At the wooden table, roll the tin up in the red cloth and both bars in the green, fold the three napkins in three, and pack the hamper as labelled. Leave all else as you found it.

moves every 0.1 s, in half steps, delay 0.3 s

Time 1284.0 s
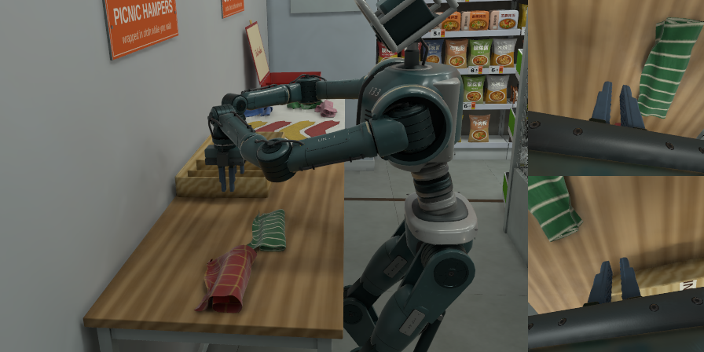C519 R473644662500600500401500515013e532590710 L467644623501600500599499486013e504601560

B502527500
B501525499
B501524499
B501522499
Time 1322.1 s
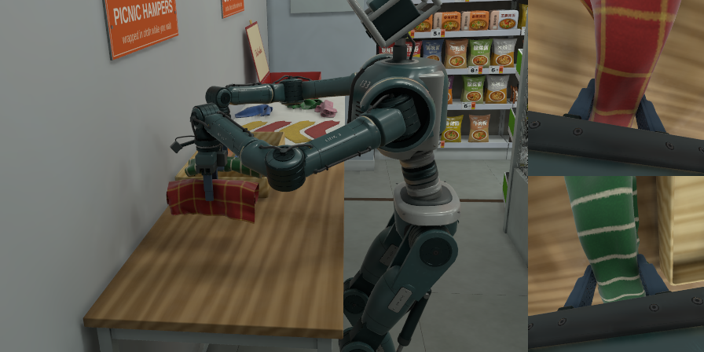C519 R462638666500600500511500599054e519591716 L460637599500600500512500599049e510601547

B500491500
B500492500
B500493500
B501495500
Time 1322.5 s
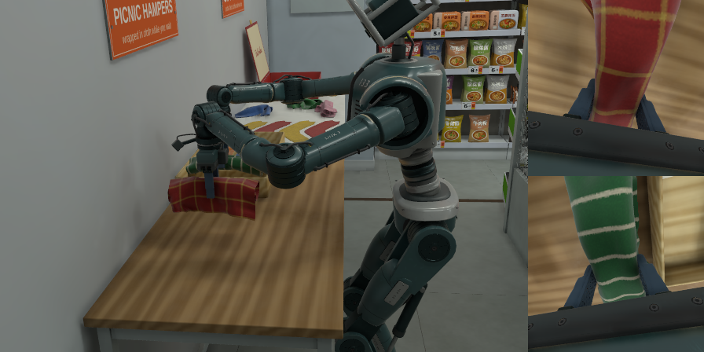C519 R462638670500600500511500599054e519591720 L460637604500600500512500599049e510601551

B501497500
hold
B500499500
B500498500
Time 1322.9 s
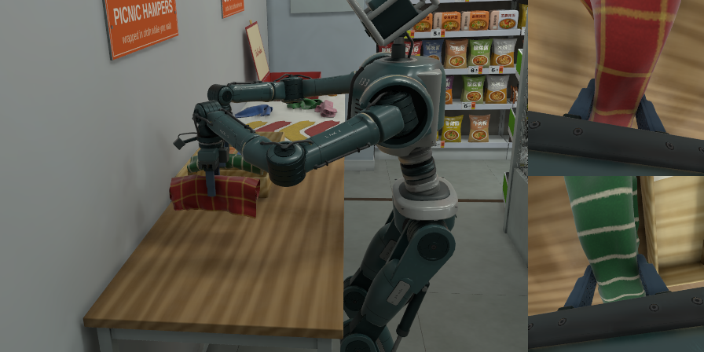C519 R462638673500600500511501599054e519591723 L461637606500600500512500599049e510601553

B500496500
B500495500
B500494500
B500492500
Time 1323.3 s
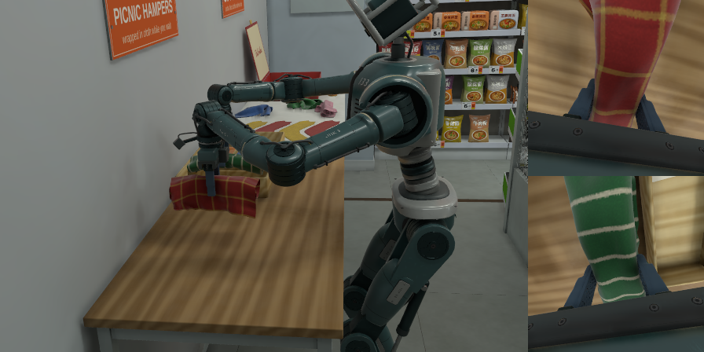C519 R462638673500600500511500599054e519591724 L461637607500600500512500599049e510601554

B500491501
B501490501
B501490500
B501489500
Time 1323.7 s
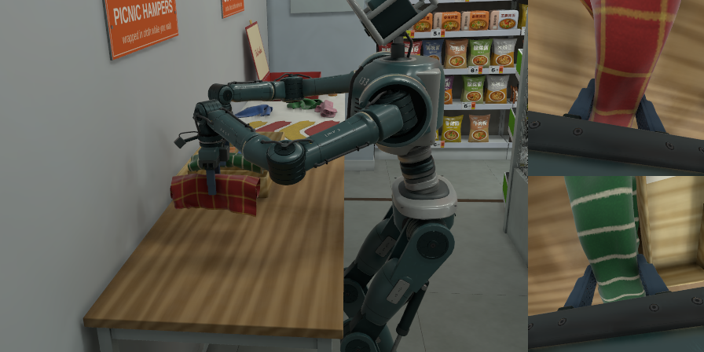C519 R463638676500600500511500599054e520591727 L461637610500600500512500599049e511601557

B500489500
B500490500
B501491500
B501491500
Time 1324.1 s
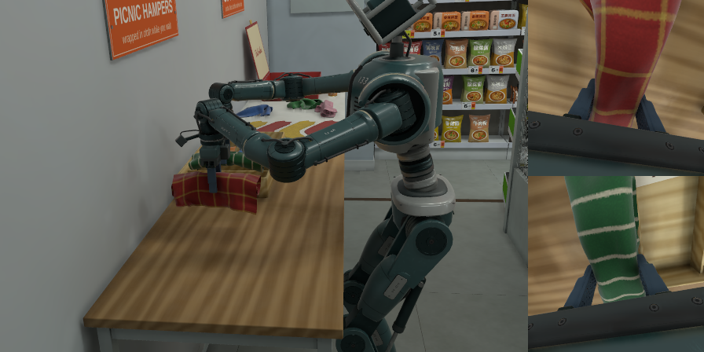C519 R463638681500600500511500599054e520591731 L461637615500600500512500599049e511601562

B501492500
B500494500
B500496500
B500497500
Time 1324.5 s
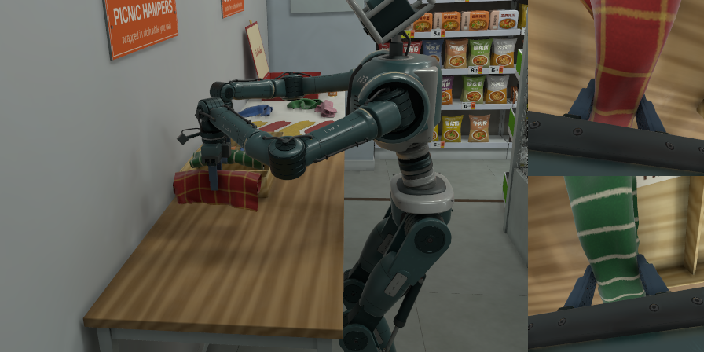C519 R463638684500600500511500599054e520591735 L461637618500600500512500599049e511601565

hold
B500499500
B500498500
B500496500
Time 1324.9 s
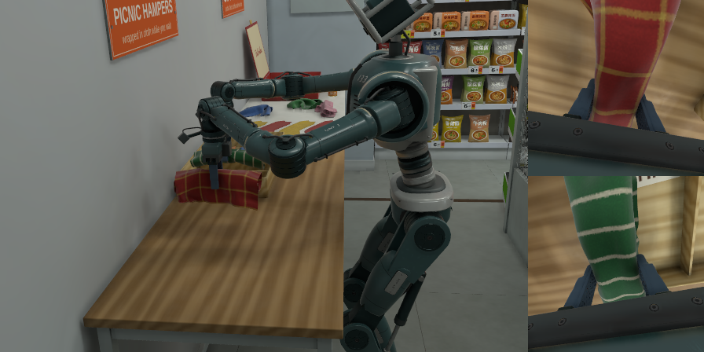C519 R463638686500600500511500599054e520591736 L462637620500600500512500599049e511601567

B500495500
B500493500
B501492500
B501491500
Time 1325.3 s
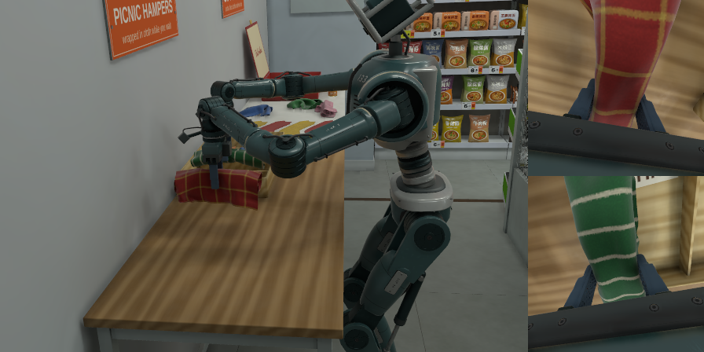C519 R464638687500600500511500599054e520591737 L462637621500600500512500599049e511601568

B501490500
B500489500
B500489500
B501490500
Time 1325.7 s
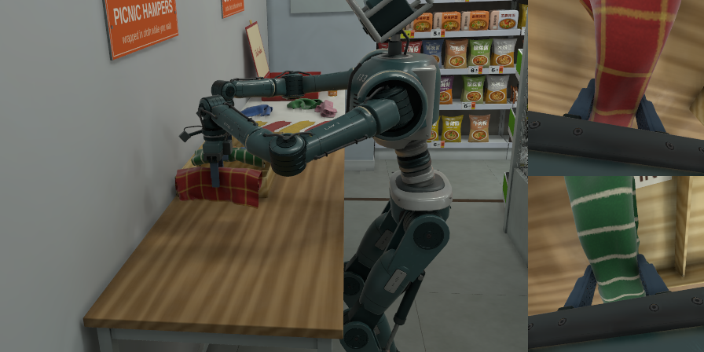C519 R464638691500600500511500599054e521591741 L462637625500600500512500599049e511601572

B501490500
B501491500
B500491500
B500492500
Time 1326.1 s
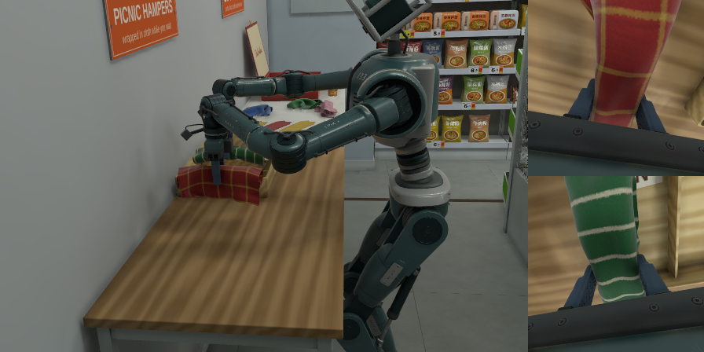C519 R464638695500600500511500599054e521591745 L462637629500600500512500599049e512601576

B500494500
B500496500
B500497500
hold
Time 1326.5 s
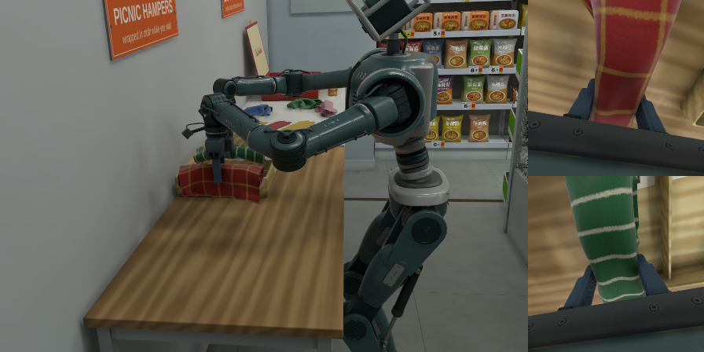C519 R464638699500600500511500599054e521591749 L463637632500600500512500599049e512601579

hold
B501498500
B501496501
B500494501
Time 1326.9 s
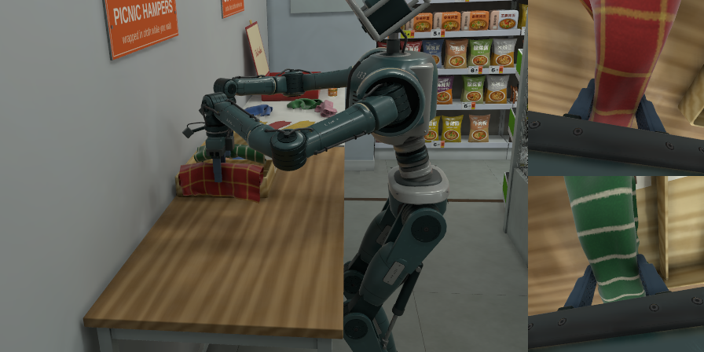C519 R465638700500600500511501599054e521591750 L463637633500600500512500599049e512601580

B500493500
B500492500
B501491500
B501490500
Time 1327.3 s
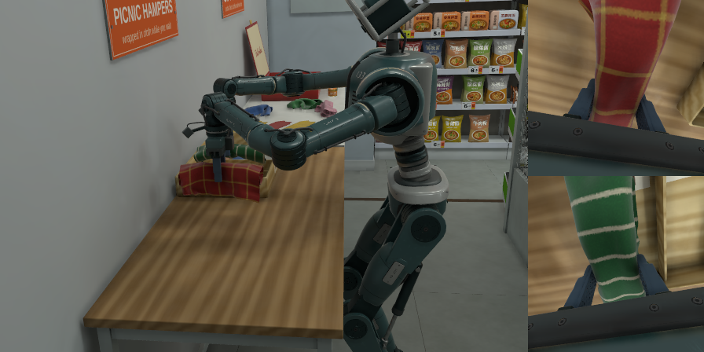C519 R464638701500600500511500599054e521591752 L463637635500600500512500599049e512601582

B501490500
B500489500
B500489500
B500490500
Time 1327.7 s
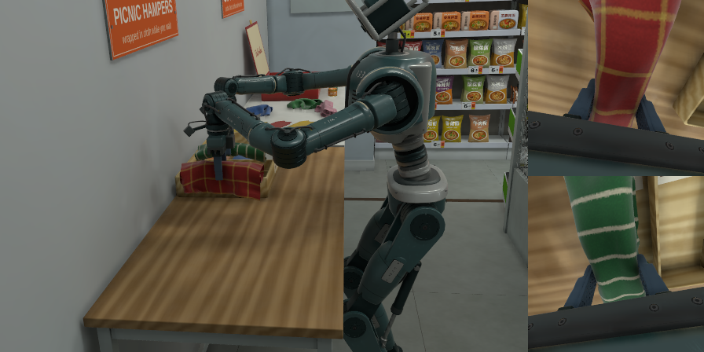C519 R465638705500600500511500599054e521591756 L463637639500600500512500599049e513601586

B501491500
B501492500
B501493500
B500494500
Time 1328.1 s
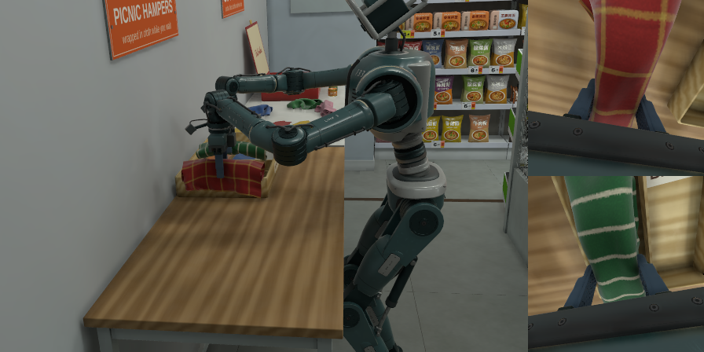C519 R465638709500600500511501599054e522591760 L463637643500600500512500599049e513601591

B500495500
hold
B500499500
B500498500
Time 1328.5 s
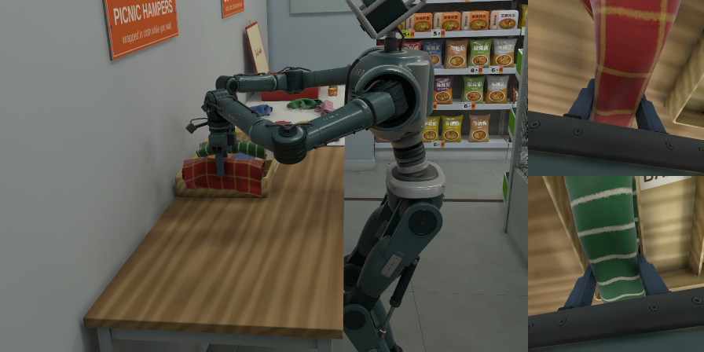C519 R465638712500600500511500599054e522591762 L464637646500600500512500599049e513601593

B500496500
B501494500
B501492500
B501489500
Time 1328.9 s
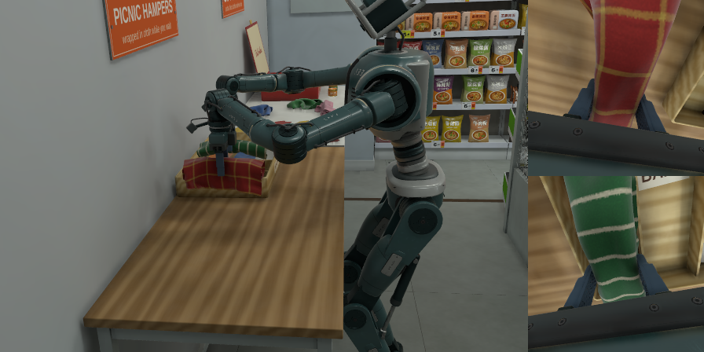C519 R465638713500600500511500599054e522591763 L464637646500600500512500599049e513601594

B500487500
B500485500
B501484500
B501484500
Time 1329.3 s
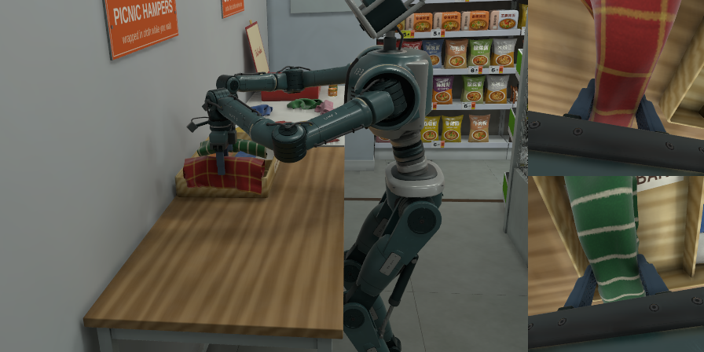C519 R465638717500600500511500599054e522591768 L464637650500600500512500599049e514601598

B501483501
B501483501
B501483500
B501484500
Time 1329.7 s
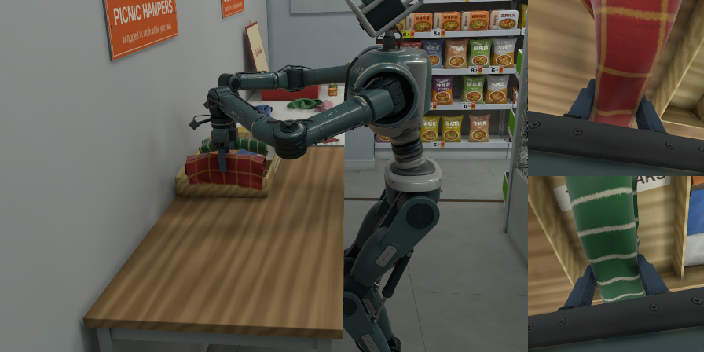C519 R466638723500600500511500599054e523591774 L464637657500600500512500599049e514601605

B501486500
B501488500
B501489500
B500491500
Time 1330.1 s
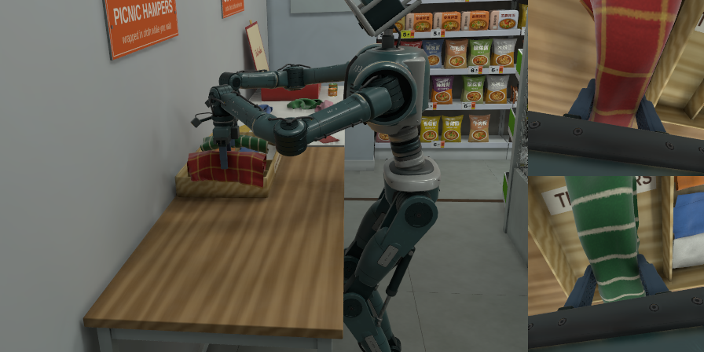C519 R466638730500600500511500599054e523591781 L465637664500600500511500599049e515601612

B500494500
B500496500
hold
hold
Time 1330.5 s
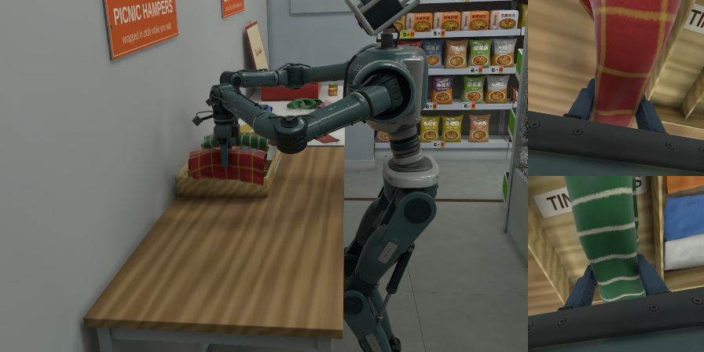C519 R467638735500600499511501599054e523591785 L465637668500600500511500599049e515601616

hold
hold
hold
hold
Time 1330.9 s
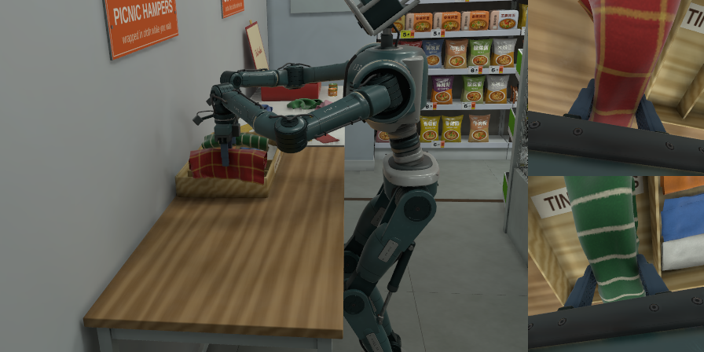C519 R467638735500600500511500599054e523591785 L465637669500600500511500599049e515601616

hold
hold
hold
hold
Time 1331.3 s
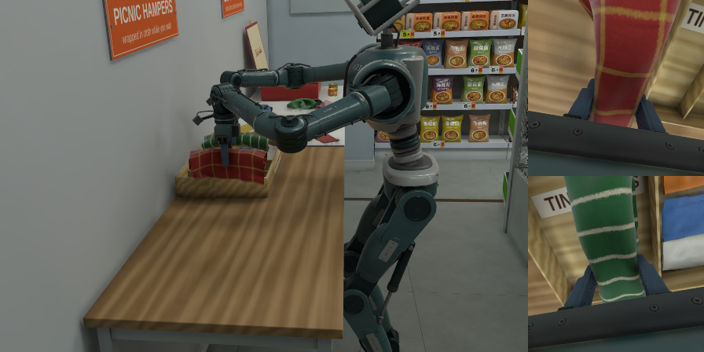C519 R467638735500600500511500599054e523591785 L465637669500600500511500599049e515601616

hold
R495504504
R491510507
R486518511500502500500
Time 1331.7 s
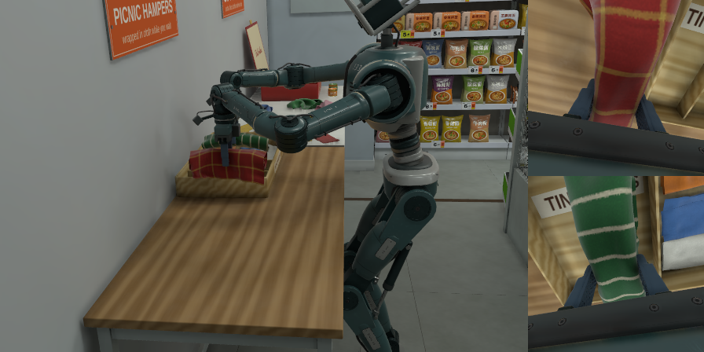C519 R467638735500600500511500599054e523591785 L465637669500600500511500599049e515601616

R483522514
R483528514
R484530512
R491532507
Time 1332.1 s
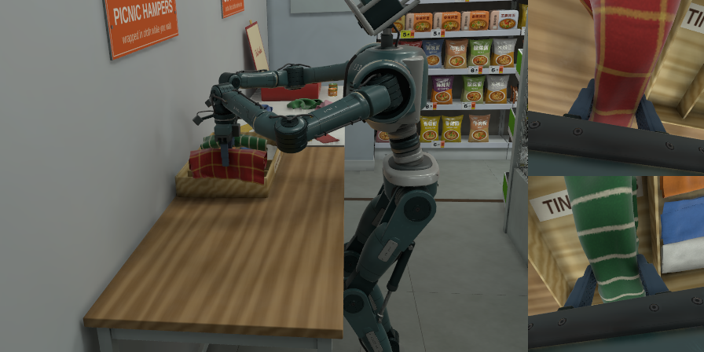C519 R465641737500600500512501599054e523593784 L465637669500600500511500599049e515601616

R495532504
R498534501502502499500
R500534500
R502534499
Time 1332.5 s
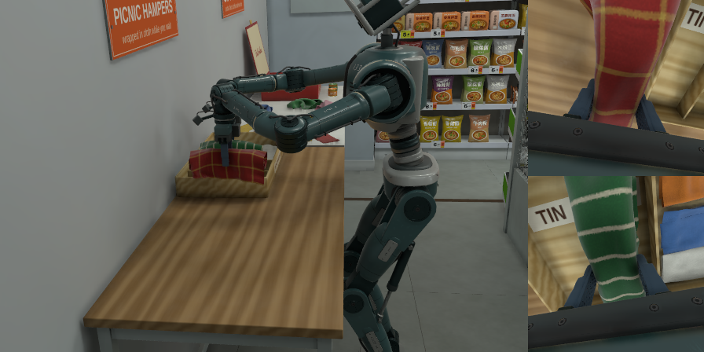C519 R462648739500600500512500599054e524596783 L465637669500600500511500599049e515601616

R500536500
R500534500
R500534503
R501534504
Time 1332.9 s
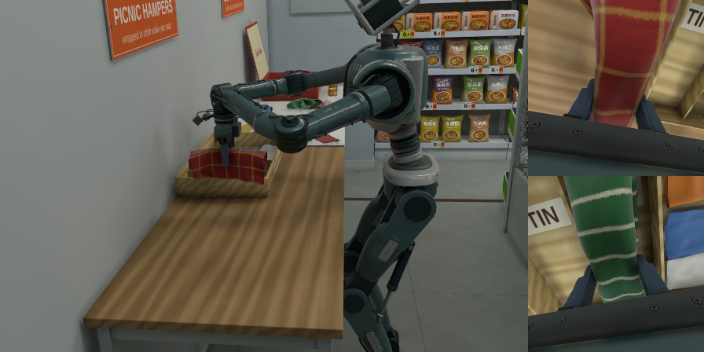C519 R462656739500600500513500599054e524599782 L465637669500600500511500599049e515601616

R501534507
R503532510
R503532513
R501528514
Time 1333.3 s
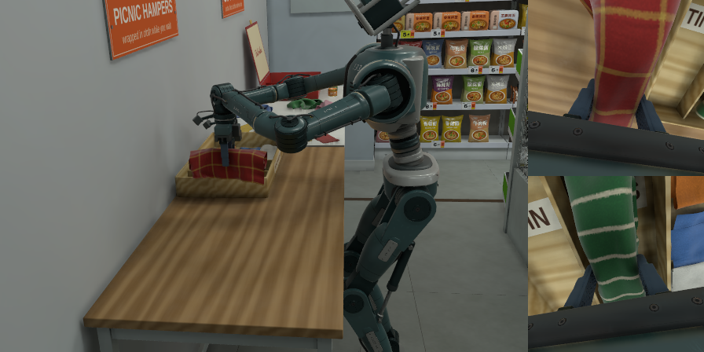C519 R462662740500600500513500599054e525603781 L465637669500600500511500599049e515601616

R501524512
R502518509e502502506
R501512507
hold
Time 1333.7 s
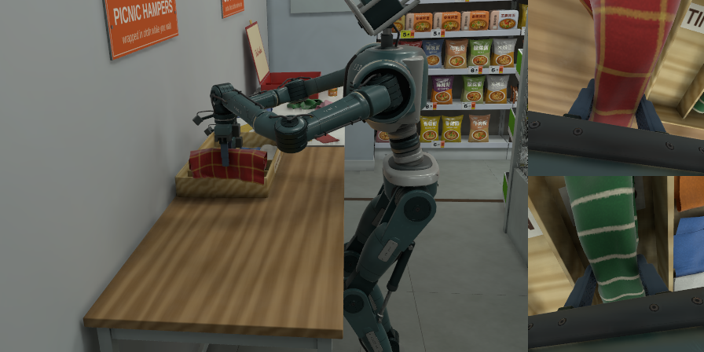C519 R462669742500600500512500599054e526606782 L465637669500600500511500599049e515601616

hold
hold
hold
hold
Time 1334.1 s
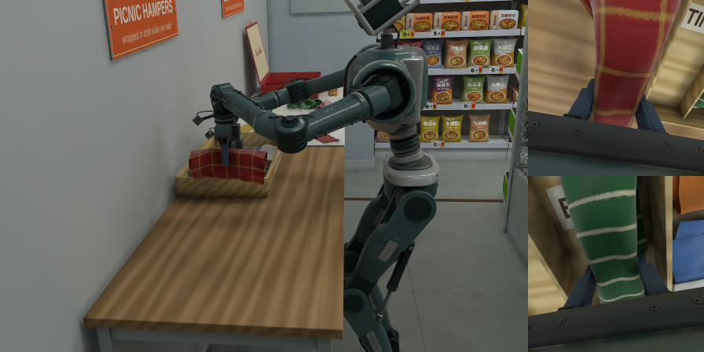C519 R462671743500600500513500599054e526606783 L465637669500600500511500599049e515601616

R502500499
R500502500
R500506500
R500506500
R501506502
R500506503
R500508503
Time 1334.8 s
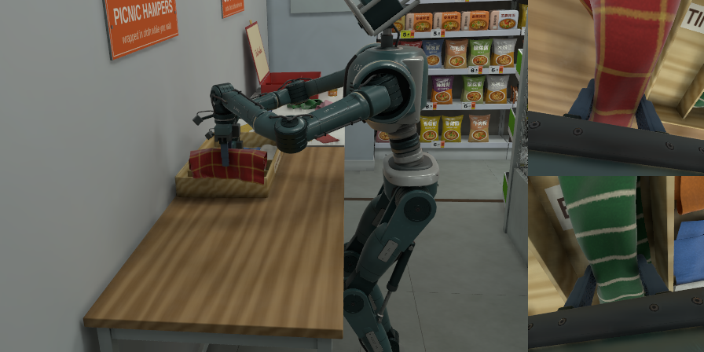C519 R462672743500600500513500599054e526606782 L465637669500600500511500599049e515601616

R500508500
R500508500
R501506502
R500498500
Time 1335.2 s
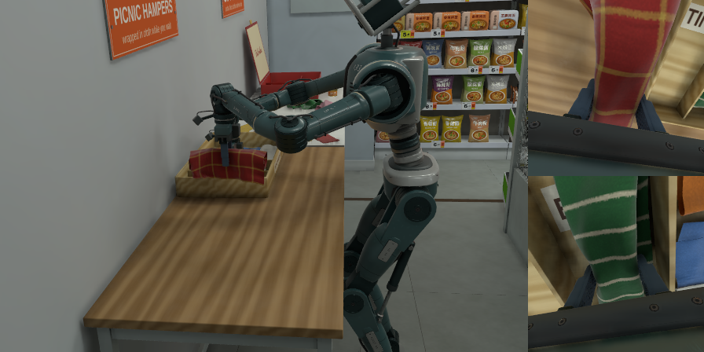C519 R462674743500600500513500599054e526607782 L465637669500600500511500599049e515601616

hold
hold
hold
hold
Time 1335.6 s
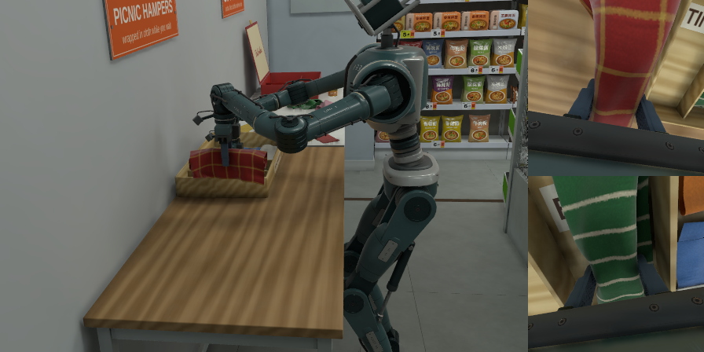C519 R462674743500600500513500599054e526607782 L465637669500600500511500599049e515601616

hold
hold
R502500499500500500516
hold
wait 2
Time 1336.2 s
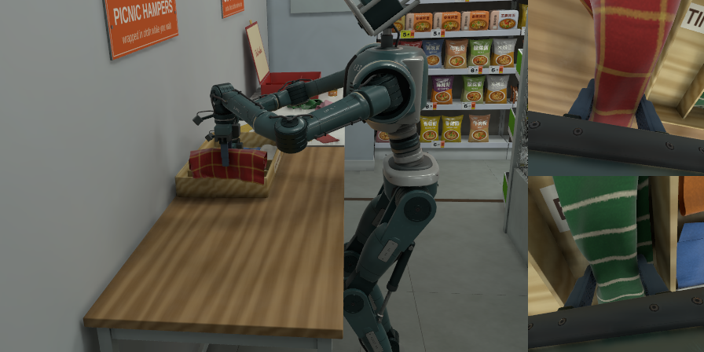C519 R462674743500600500513500599059e526607782 L465637669500600500511500599049e515601616

hold
R499500498
hold
R500498497
hold
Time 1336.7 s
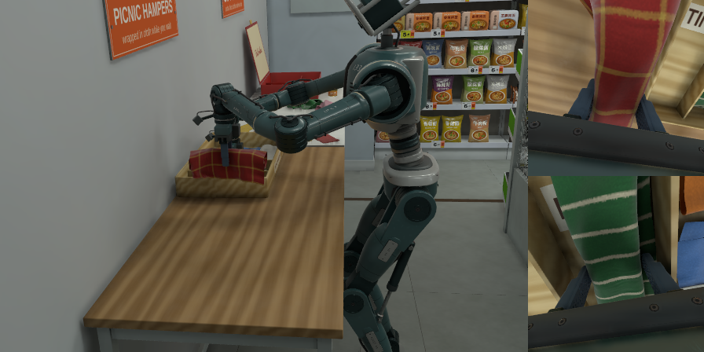C519 R462674743500600500513500599070e526607782 L465637669500600500511500599049e515601616

hold
R499500498
hold
hold
hold
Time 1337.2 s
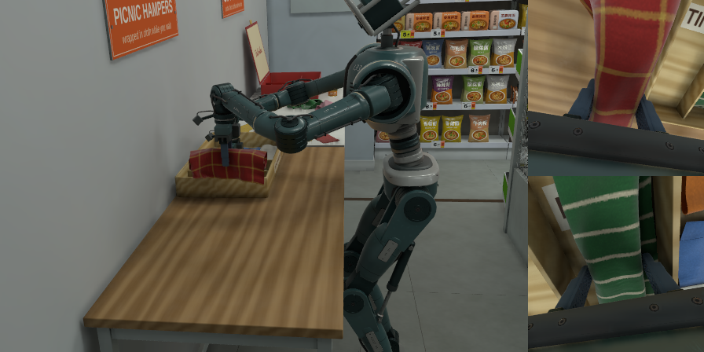C519 R462674743500600500513500599070e526607782 L465637669500600500511500599049e515601616

R500492500
R500482500
R501472502
R501466502
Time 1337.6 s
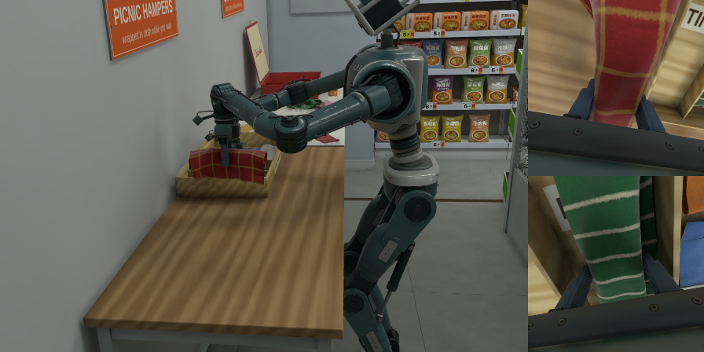C519 R462673743500600500512500599070e526607781 L465637669500600500511500599049e515601616

R500464500
R500464500
R502464499
R500462500
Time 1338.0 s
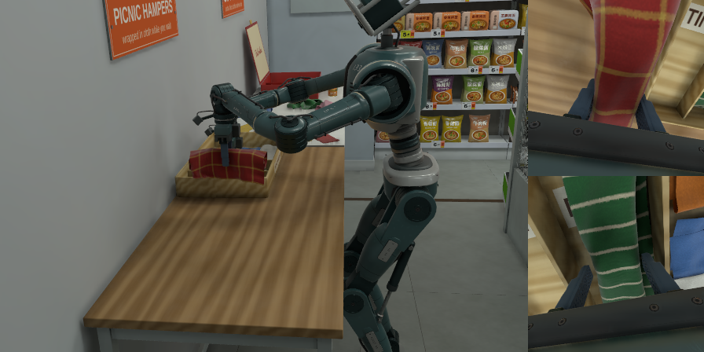C519 R462667743500600500513500599070e526604783 L465637669500600500511500599049e515601616

R500466500
R500472500
R500478500
R500484500
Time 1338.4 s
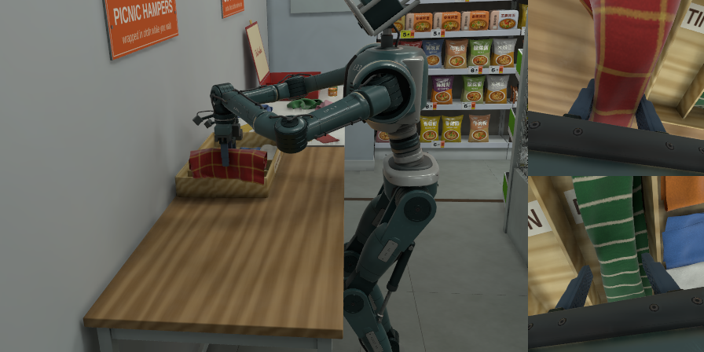C519 R462659743500600500513500599070e525601785 L465637669500600500511500599049e515601616

hold
hold
hold
R505490506 L499500511
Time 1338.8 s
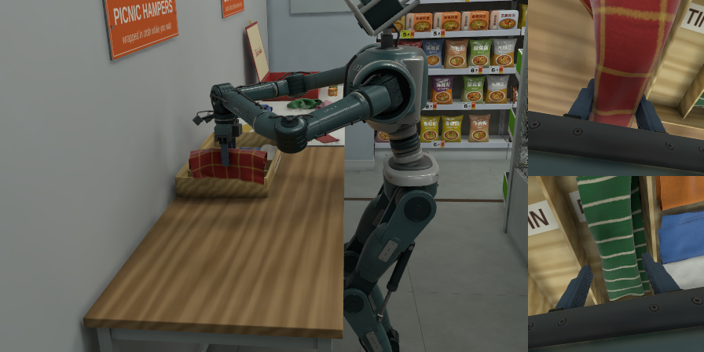C519 R462656743500600500513500599070e525600785 L465637669500600500511500599049e515601616

R511478514 L497500525502500499500e491490515
R517464525 L495500542503500500500e486484521
R521458529 L493500549503500500500e485488530
R524454530 L494502553503500500500e484496538
R525454531500498500500 L492502555504500499500
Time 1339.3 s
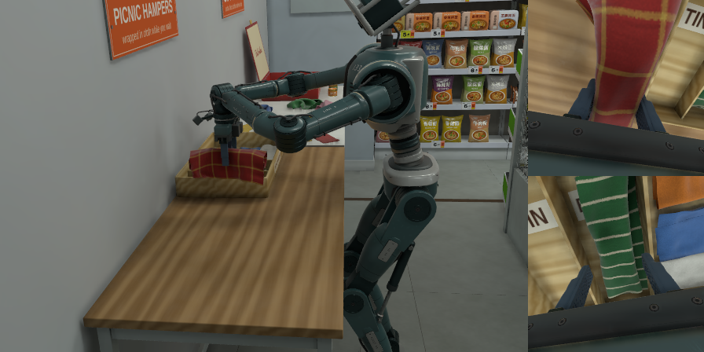C519 R464653745500600500513500599070e526598789 L465637672501600501511499599049e513599619

R529462533 L492502555
R534470537500496500500e524484550 L491502553504500502500
R538478539500496500500 L494502553504502502500
R541486542500494500500 L494502553504502499500
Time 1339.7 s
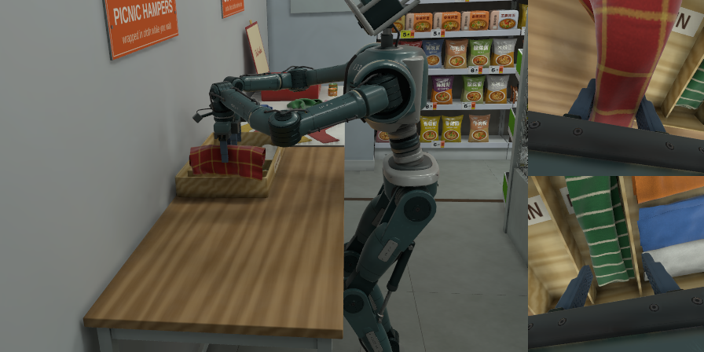C519 R469643751500600500512500599070e529595798 L463638683501600503511497599049e510599627

R542490541500494500500 L492500555504500499500
R543492542500494500500 L491502553
R543492542499494498500 L493502552503500500500
R543490542499494498500 L494502553506500501500
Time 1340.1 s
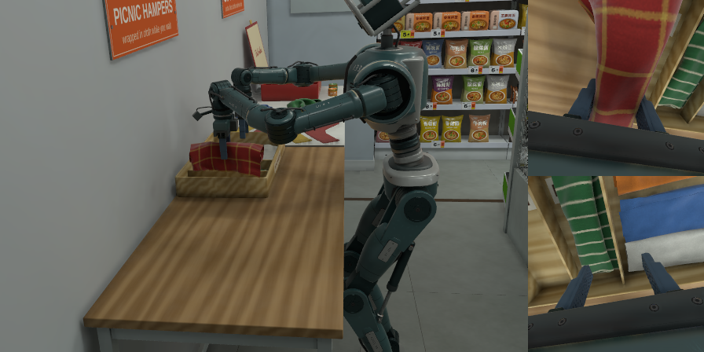C519 R477639759499600500508500600070e536593809 L462638694501600506512494599049e508599636

R542490541502494499500 L492504555
R542490541502494499500 L493508552506500501500
R543492542500494500500 L495520545507502499500
R543492542500494500500 L497532538512500499500
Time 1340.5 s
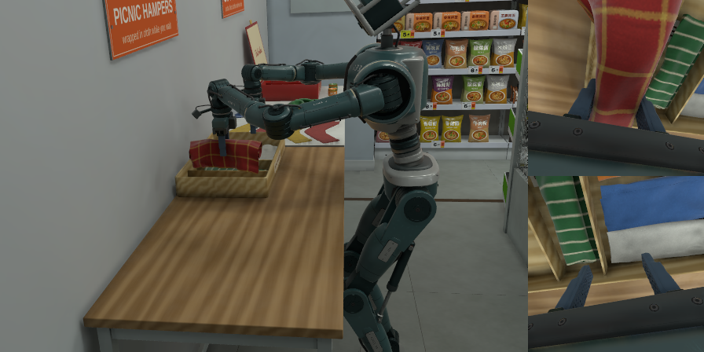C519 R486637768499600499504501600070e544593818 L460639706501600509512491599049e507598646

R542492541500494500500 L500542528514500499500
R541490539502494499500 L501546520514500499500
R540492537502494499500 L501546512514500499500
R533492532499494498500 L502538509512500499500
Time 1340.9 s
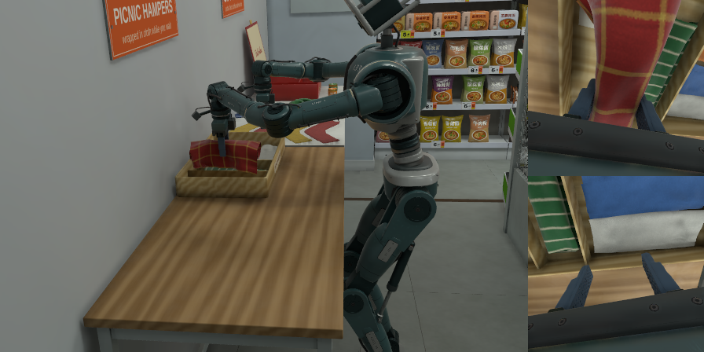C519 R495635777499600500500500600070e554592826 L459644715502599515512485598049e508602651

R525494526 L501530507509500498500
R516496518500498500500 L501520507506500501500
R509498508 L501510504503500500500
hold
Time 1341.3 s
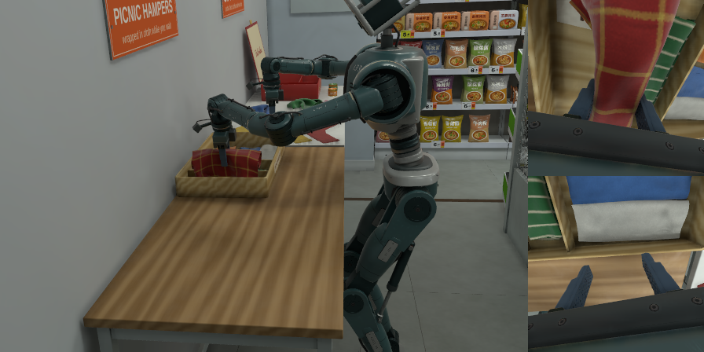C519 R503633785500600500495500600070e562591831 L459654717503597524512475596049e509607651

hold
hold
hold
hold
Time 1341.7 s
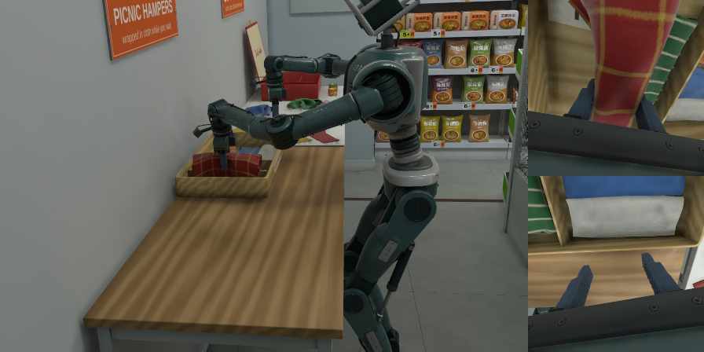C519 R504633786499600500495500600070e563591832 L459655718503597526512474596049e510608650

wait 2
L499502498
L500508497
L501516494
L501518494
